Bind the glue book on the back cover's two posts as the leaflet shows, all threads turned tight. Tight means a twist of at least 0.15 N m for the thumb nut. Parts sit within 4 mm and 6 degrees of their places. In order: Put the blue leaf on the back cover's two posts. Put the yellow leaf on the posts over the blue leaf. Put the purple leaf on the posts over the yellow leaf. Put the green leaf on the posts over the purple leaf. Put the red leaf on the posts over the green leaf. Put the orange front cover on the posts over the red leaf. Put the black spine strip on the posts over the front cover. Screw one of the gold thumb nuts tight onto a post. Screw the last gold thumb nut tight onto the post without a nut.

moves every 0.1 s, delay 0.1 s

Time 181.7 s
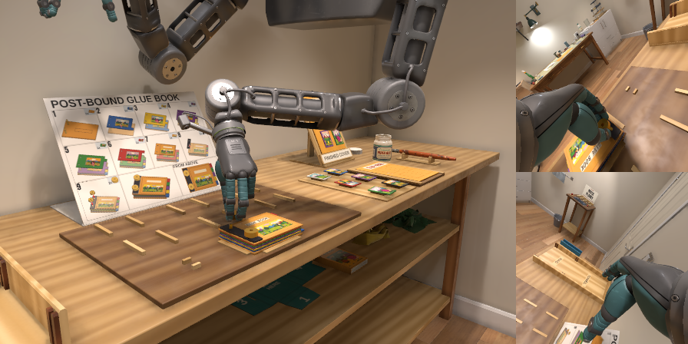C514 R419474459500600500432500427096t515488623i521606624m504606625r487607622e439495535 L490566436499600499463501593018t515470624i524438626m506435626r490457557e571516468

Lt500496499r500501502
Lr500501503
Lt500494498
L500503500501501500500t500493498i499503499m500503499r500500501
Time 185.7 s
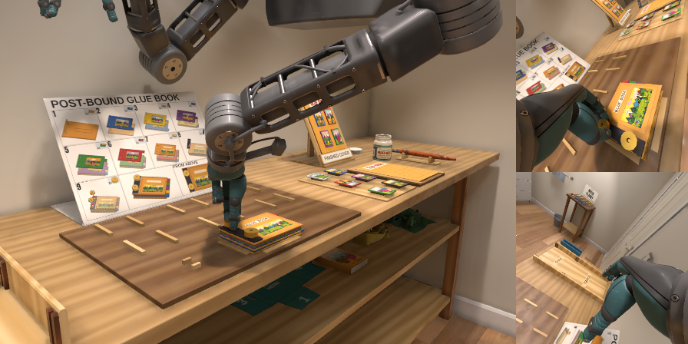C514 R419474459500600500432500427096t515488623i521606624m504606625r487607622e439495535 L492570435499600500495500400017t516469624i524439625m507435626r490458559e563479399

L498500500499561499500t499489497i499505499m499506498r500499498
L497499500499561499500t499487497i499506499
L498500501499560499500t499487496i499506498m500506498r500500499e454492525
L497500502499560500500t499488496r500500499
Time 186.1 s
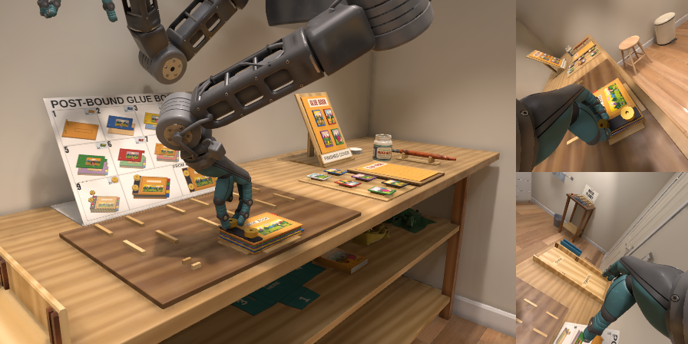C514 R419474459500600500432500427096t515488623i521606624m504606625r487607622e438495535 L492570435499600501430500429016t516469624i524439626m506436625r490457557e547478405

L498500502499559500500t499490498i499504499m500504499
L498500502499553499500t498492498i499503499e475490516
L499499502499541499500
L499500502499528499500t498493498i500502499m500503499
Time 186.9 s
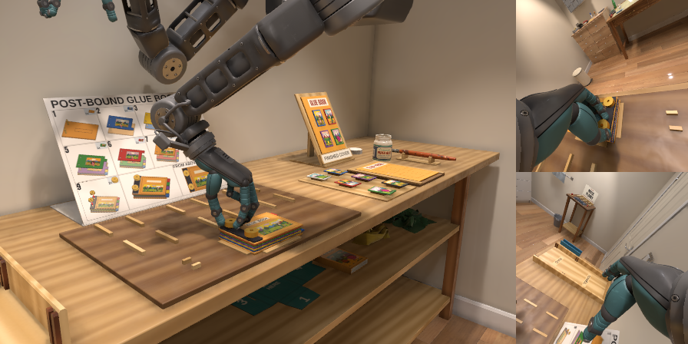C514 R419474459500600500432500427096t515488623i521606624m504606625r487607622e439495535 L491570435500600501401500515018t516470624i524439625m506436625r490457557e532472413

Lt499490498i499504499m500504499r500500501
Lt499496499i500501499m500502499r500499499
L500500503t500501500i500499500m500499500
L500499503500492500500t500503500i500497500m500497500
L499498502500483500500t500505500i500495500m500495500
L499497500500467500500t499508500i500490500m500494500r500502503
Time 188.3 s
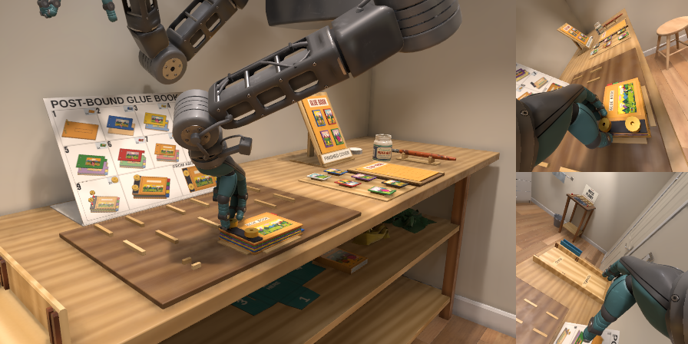C514 R419474459500600500432500427096t515488623i521606624m504606625r487607622e439495535 L491569435501600499492499400035t515478624i524428626m506429625r490460566e561479399

L501500501501441501500e551497485
L501501501500447501500
L501500502500455501500
L500500502500461501500e528503499
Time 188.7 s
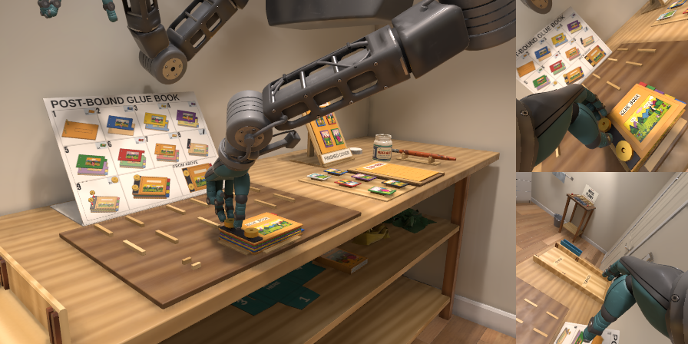C514 R419474459500600500432500427096t515488623i521606624m504606625r487607622e439495535 L492569435501600500556499417035t515478624i524428626m506429625r490460566e575478396

L500500502500462501500e531513507
L500500502500463501500
L499499502501463501500
L499500501500462500500
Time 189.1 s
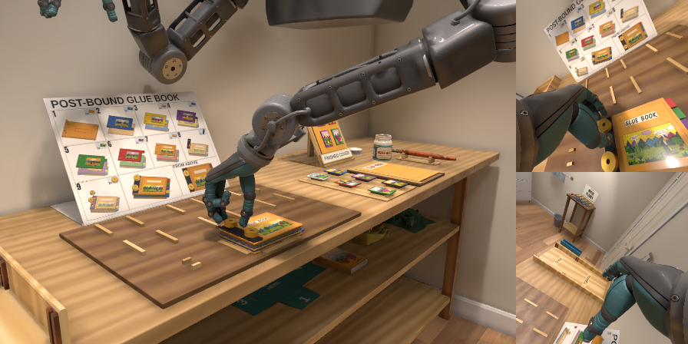C514 R419474459500600500432500427096t515488623i521606624m504606625r487607622e439495535 L492569437500600501592500460035t515478624i524428626m506429625r490460566e589483399

L499500501500457500500
L499500501500453500500
L499500500500447501500
L498500499500443501500
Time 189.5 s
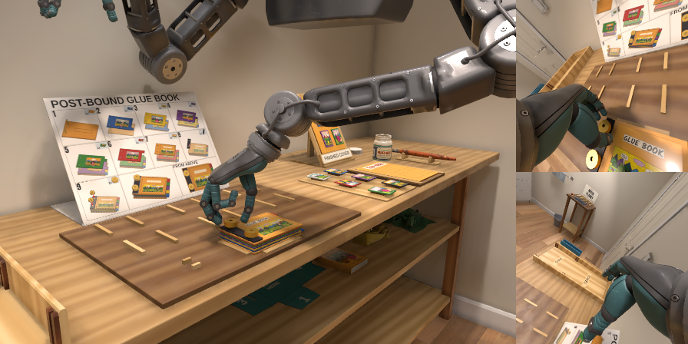C514 R419474459500600500432500427096t515488623i521606624m504606625r487607622e439495535 L491569437501600501599499512035t515478624i524428626m506429625r490460566e597494410

L499500500500440500500
L499500500500439499500
L499501500499439499500e469529561
L499501501499440499500
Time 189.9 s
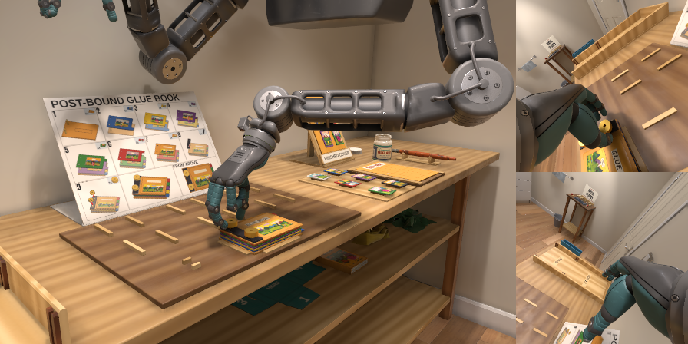C514 R419474459500600500432500427096t515488623i521606624m504606625r487607622e439495535 L491569437499600501551499586035t515478624i524428626m506429625r490460566e592513440

L499502501500441499500
L500503502500443499500e454508548
L500503502500454499500
L499502501500468499500
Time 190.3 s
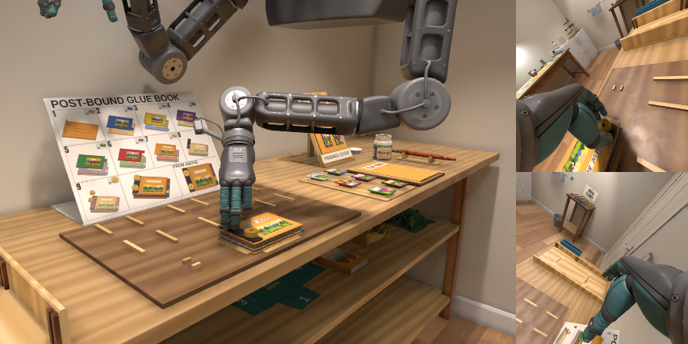C514 R419474459500600500432500427096t515488623i521606624m504606625r487607622e439495535 L490570436498600500478500598035t515478624i524428626m506429625r490460566e576517458

L500502501500483499500
L500501501500493499500
hold
hold
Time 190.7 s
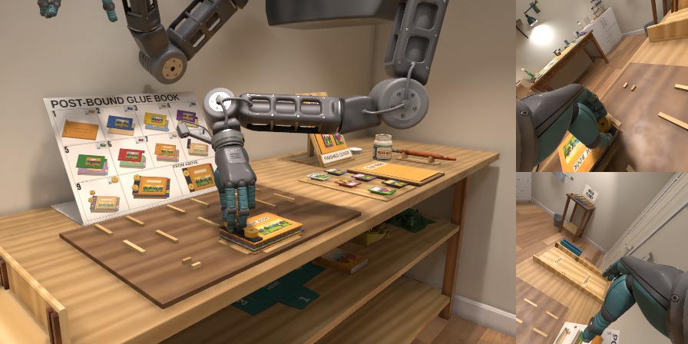C514 R419474459500600500432500427096t515488623i521606624m504606625r487607622e439495535 L490570436499600500463500593035t515478624i524428626m506429625r490460566e572516461

Lt500495500i500506500m500505500
L500501501500500499500
Lt500495500i500506500m500505500
L499500501500502500500t500496500i500505500m500505500
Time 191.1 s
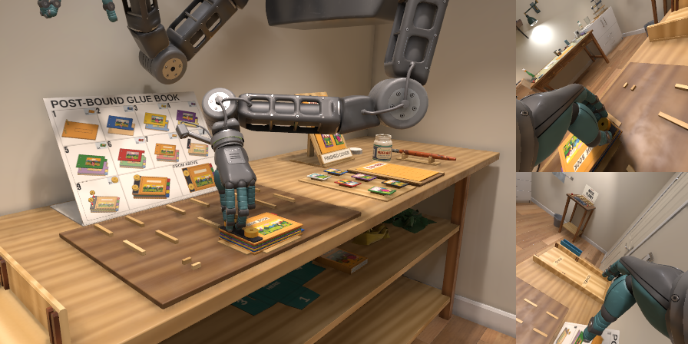C514 R419474459500600500432500427096t515488623i521606624m504606625r487607622e439495535 L490570436500600500463500593026t515474624i524433626m506433625r490460566e571516461

L499499500500510500500t500496500
L500500500500520500500t500498499i499502499m500501499
L500500500500535500500t500494498i499504498m500502498r500500498
L499499500500548501500t500489497i499506498m500505498r500500497e540497460
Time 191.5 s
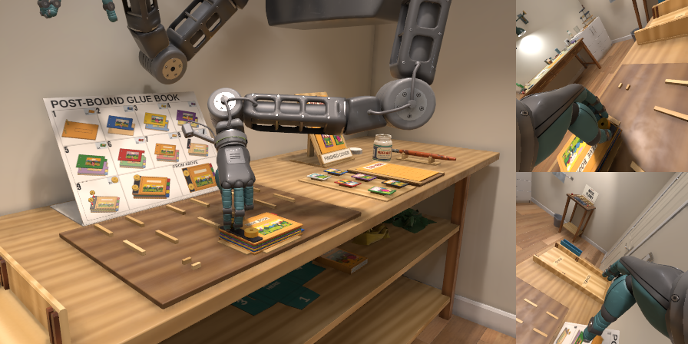C514 R419474459500600500432500427096t515488623i521606624m504606625r487607622e439495535 L490570437500600500488500599020t516471624i524436625m506435625r490460565e577517457

L500499500500557501500t501488497i499507498m500506498
L499499500500559501500i499507498m500507498r500500497
L499499500500560500500t500488497r500500497e535478442
L499499501500560500500
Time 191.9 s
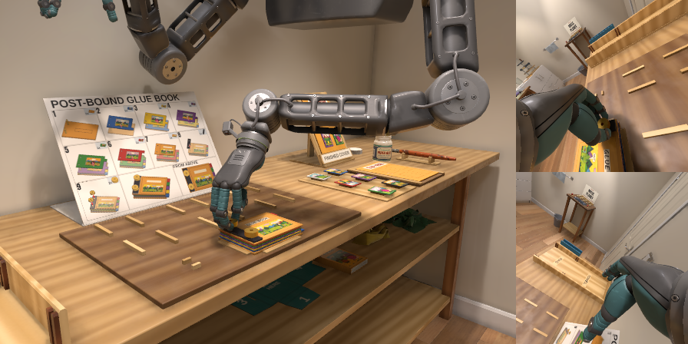C514 R419474459500600500432500427096t515488623i521606624m504606625r487607622e439495535 L491570437500600500555500584018t516470624i524437625m506436625r490460562e591514442

L500499500500560500500r500499497e517465438
L500500500501559501500
L500500500501555500500
L499500500501551500500r500499497
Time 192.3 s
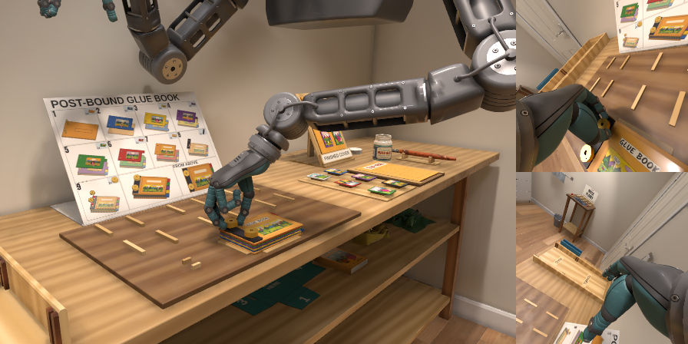C514 R419474459500600500432500427096t515488623i521606624m504606625r487607622e439495535 L491570437501600500599499517018t515469624i524437625m506436625r490459559e598501418

L499500500501546500500e473460456
L500500500501540500500
L500500500501536500500
L500500500501535499500
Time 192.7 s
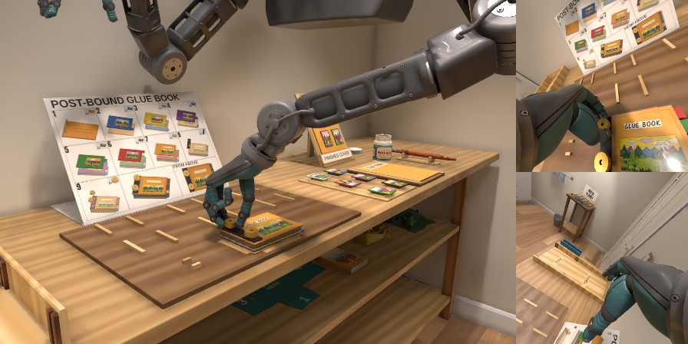C514 R419474459500600500432500427096t515488623i521606624m504606625r487607622e439495535 L492570437500600500589500454018t515470624i524438625m506437625r490458556e587483398

L500500499501536499500
L500500499500536499500
L500500500501537500500
L500500500501544500500
